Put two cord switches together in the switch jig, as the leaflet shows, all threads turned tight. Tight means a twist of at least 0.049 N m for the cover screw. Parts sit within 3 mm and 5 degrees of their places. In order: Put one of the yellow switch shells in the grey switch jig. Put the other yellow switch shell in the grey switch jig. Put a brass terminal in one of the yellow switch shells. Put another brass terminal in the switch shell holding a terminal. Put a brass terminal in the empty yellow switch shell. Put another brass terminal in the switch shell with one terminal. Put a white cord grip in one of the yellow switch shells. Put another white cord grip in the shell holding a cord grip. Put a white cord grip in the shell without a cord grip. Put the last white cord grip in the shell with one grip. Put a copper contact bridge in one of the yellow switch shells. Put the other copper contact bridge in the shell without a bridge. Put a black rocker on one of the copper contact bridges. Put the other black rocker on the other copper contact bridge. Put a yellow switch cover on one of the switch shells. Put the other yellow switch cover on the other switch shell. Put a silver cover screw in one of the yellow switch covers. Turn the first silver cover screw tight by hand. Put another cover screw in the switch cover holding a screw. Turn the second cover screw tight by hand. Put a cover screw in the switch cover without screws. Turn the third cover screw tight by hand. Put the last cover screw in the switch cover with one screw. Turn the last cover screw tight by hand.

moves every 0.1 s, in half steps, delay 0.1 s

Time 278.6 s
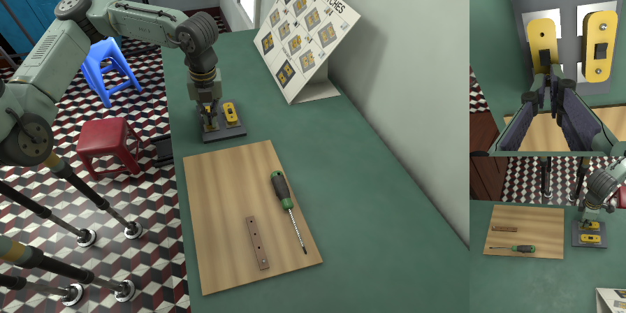C555 R478624374500600500599500512006e398572414

R498502500500550498500
R496502499500594500500e499522504
R494502501500622500500
R494502501500620500500e499528504
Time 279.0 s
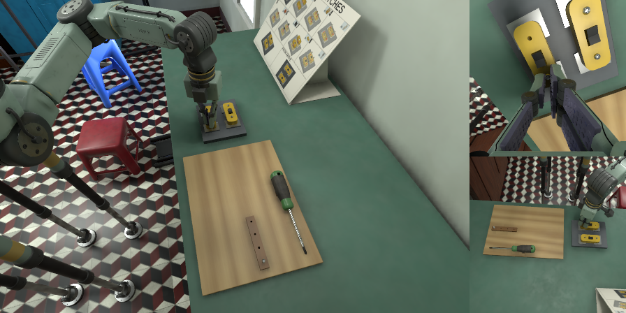C555 R478624374501600500592499462006e397576414

R496502501500582500500
hold
hold
hold
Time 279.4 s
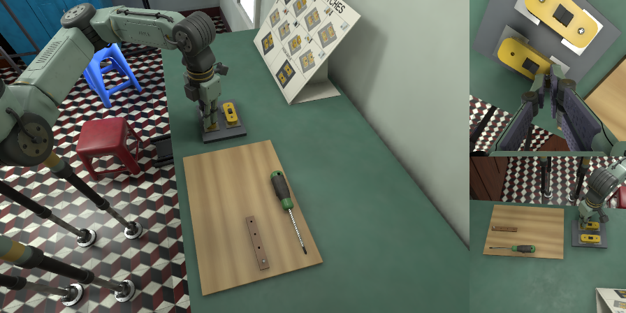C555 R477624374501600500574499433006e397578415

R500502500500502500510
R500502500500502500506
hold
hold
R500502500500476500500
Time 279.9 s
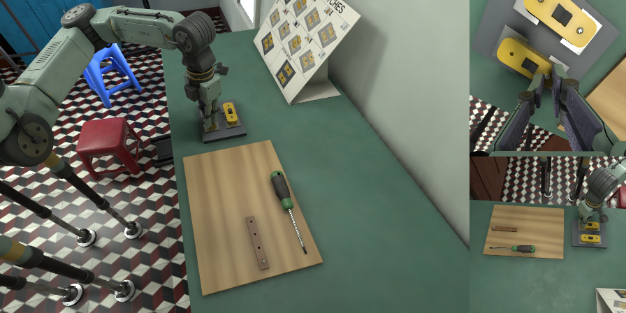C555 R477624374501600500574499432011e398578415

R502502498500430500500e498482498
R504504499500392500500
R506504499498378500500e499472496
R506504499498402500488
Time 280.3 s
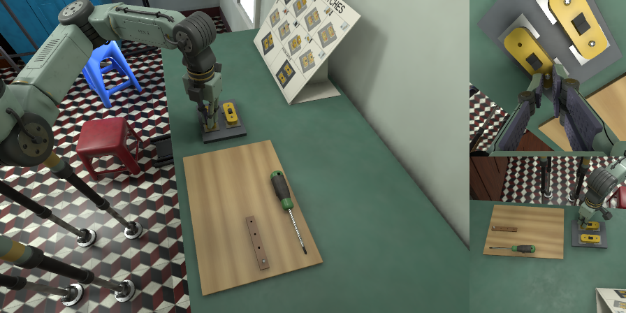C555 R478624374501600501598499478012e397574414

R504504499498448500500
hold
R502502498500498500500
hold
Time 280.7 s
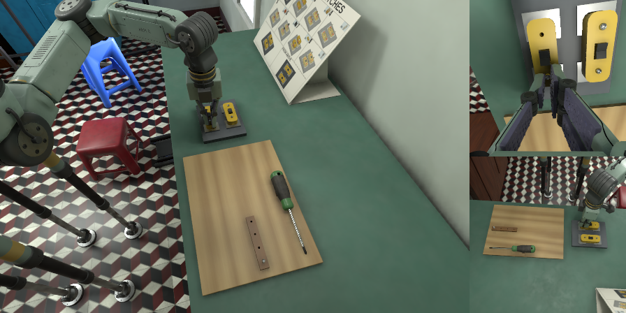C555 R478624374501600500599499512007e398573414

hold
hold
hold
R500502500500528498500
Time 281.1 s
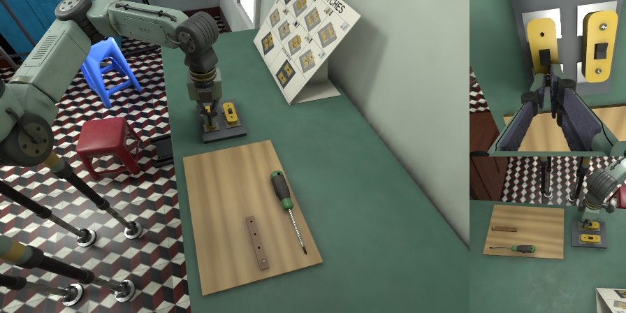C555 R478624374500600500599500513006e398573414

R496502499500574498500e495516503
R494502501500610500500
R494502501500624500500e499528504
R496502501500600500500
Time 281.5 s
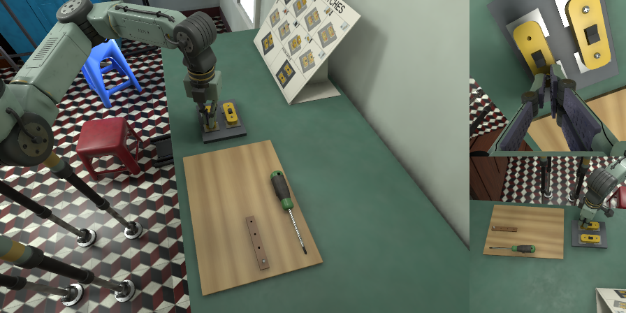C555 R478624374501600500592499461006e397577414

R498502502500556500500
hold
hold
hold
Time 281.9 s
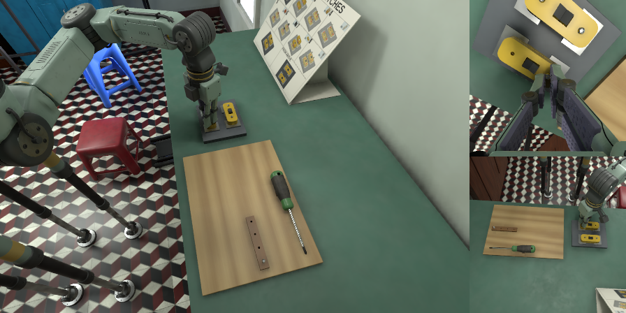C555 R477624374501600500574499433006e397578415

hold
R500502500500502500510
R500502500500502500506
hold
hold
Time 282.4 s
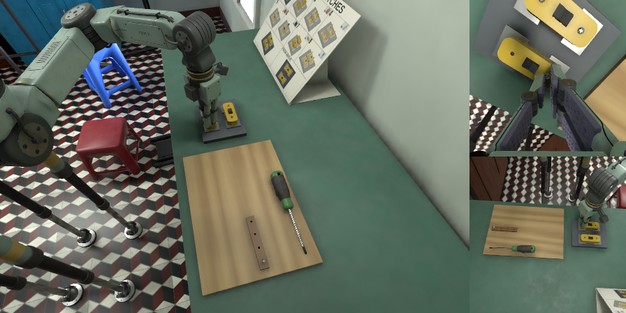C555 R477624374501600500574499432011e398578415

R500502500500476500500
R502502498500430500500e500486498
R504504499500392500500e496474497
R506504499498376500500
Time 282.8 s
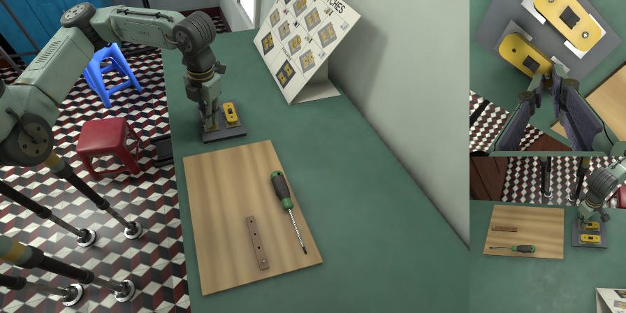C555 R478624374501600500591499458012e398576414

R506504499498400500488e501478496
R506504499498446500500
hold
hold
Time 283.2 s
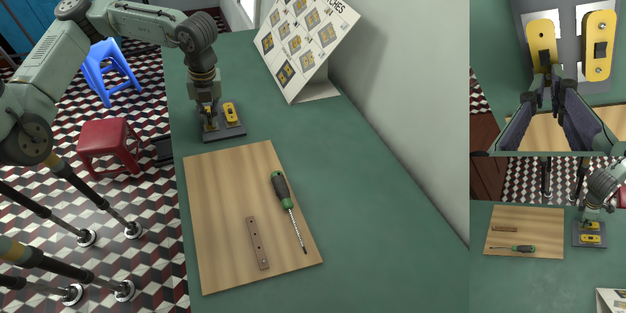C555 R478624374501600500599499512007e398573414

hold
R500502498
hold
hold
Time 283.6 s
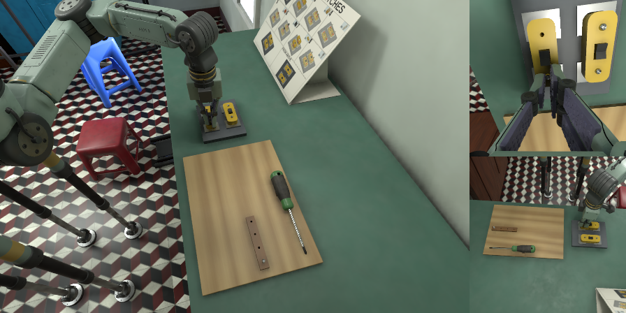C555 R478624374501600500599499513006e398573414

R498502500500528500500
R496502499500574500500e497518504
R494502501502610500500
R494502501502624500500e501530504
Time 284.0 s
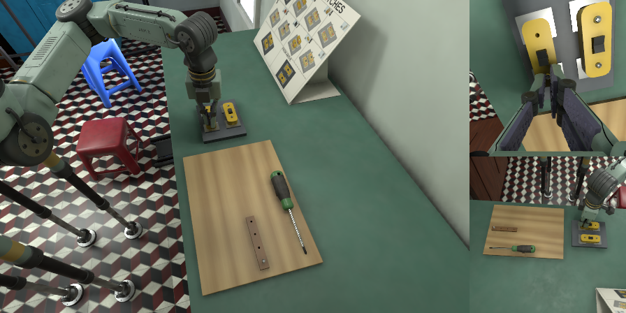C555 R478624374501600500598499481006e397576414

R495502503500600500500
R498502502500558500500
hold
hold
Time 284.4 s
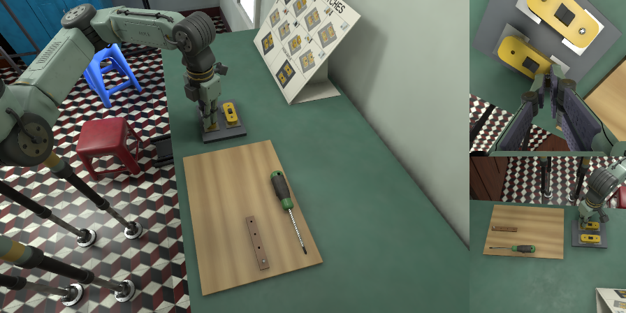C555 R477624374501600500574499432006e398579415

hold
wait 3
R502500502500502500510
R502500502500502500506
hold
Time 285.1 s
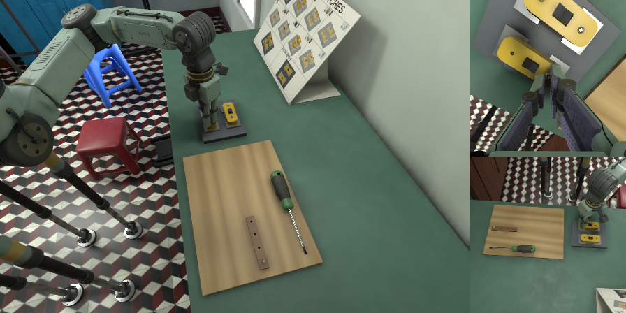C555 R477624374501600500573500432007e398579415

R500500500
hold
hold
hold
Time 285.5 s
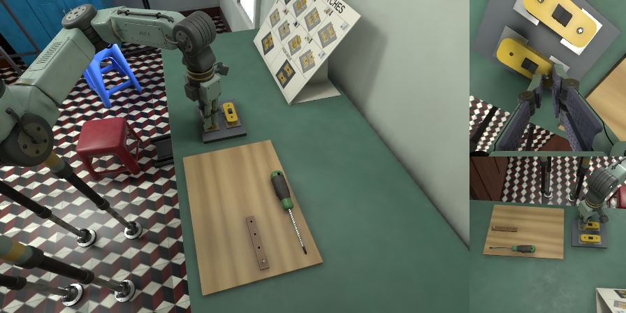C555 R477624374501600500573500432012e398579415

hold
R500488500
R500478498500498500500e500482498
R507472483500488500500e511476496
R512474459500476500503e526472492
R525480429500460500500e555468482
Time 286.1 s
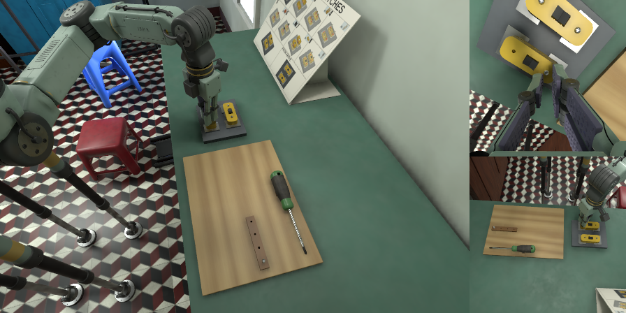C555 R478620372501600500576499436012e400575414

R533486402500444500500e575460473
R540494385500432500500e591458463
R543498375500426500500e598456452
R544498369498422500500e602454441
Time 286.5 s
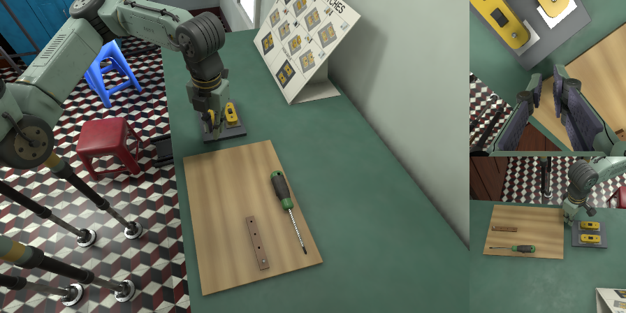C555 R485618352501600501596500471015e418566406

R544500369498422500500e599458434
R544500371498422500500e596462426
R544500367498420500500e601484418
R544500369498422500500e598502416
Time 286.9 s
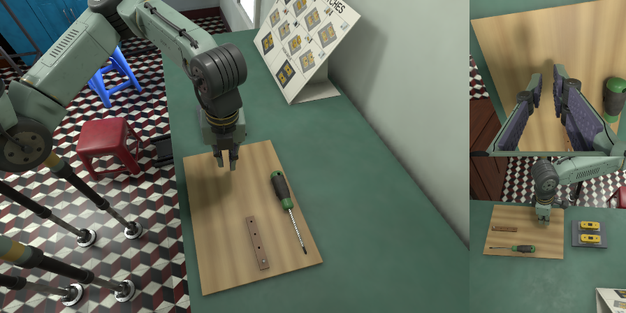C555 R494618325500600501597500525015e439559391

R544500373498424498500
R546502371498422498500e585510404
R546504371500422498500e580516397
R542512383500428500500e566512401
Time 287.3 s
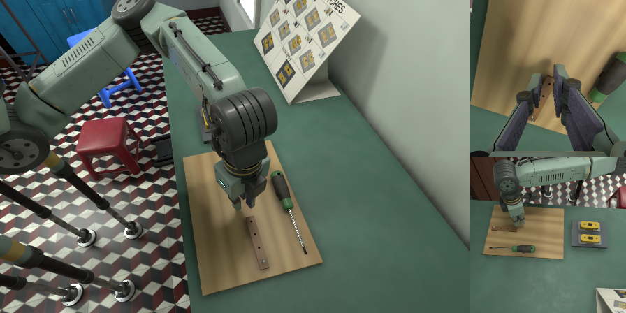C555 R503618298500600500570500571015e456561372

R536518394498436500500e551504407
R525526427498454498500
R517532456498472498500
R509526483498486498500
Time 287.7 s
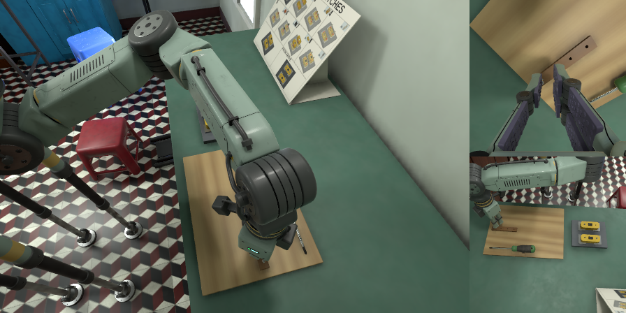C555 R509622279499600501537500593015e464562357

R503516496
hold
hold
hold
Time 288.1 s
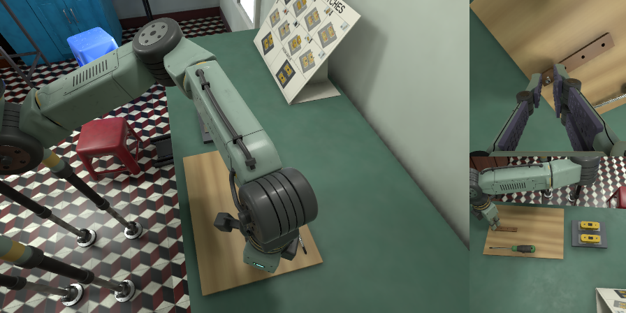C555 R510625278500600500534500594015e465563357

R500502500
R500506500
R502510500
R502512500
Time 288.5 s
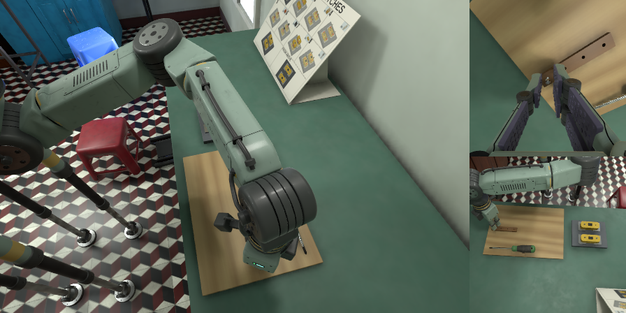C555 R510626278500600500534500594015e465564357

R500512500
R498510500
hold
hold
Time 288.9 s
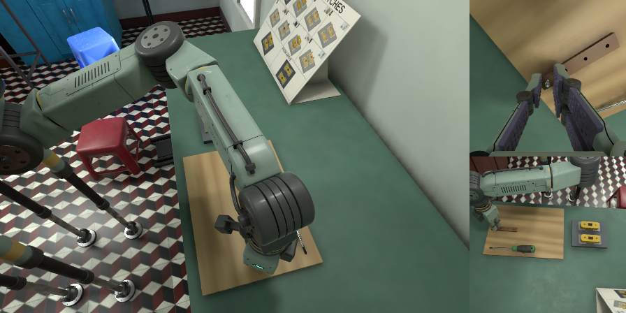C555 R510628278500600500534500594015e465565357

R502500500500500500485
hold
R500500500
hold
hold
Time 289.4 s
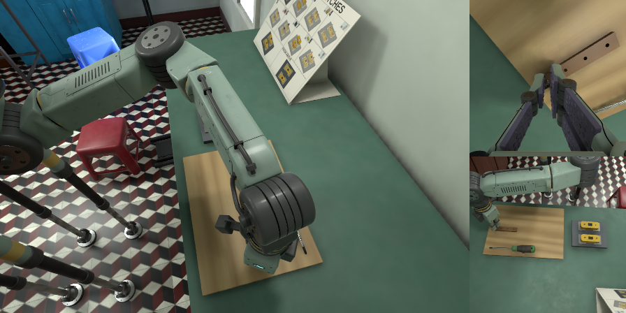C555 R510628278500600500534500594007e465565357

hold
hold
hold
hold
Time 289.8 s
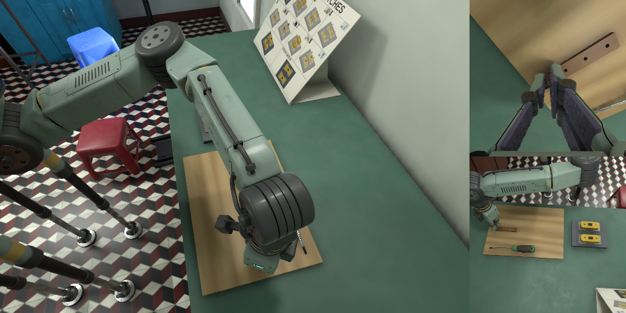C555 R510628278500600500534500594006e465565357

hold
R500486500
R500472502
R497458510e489474504
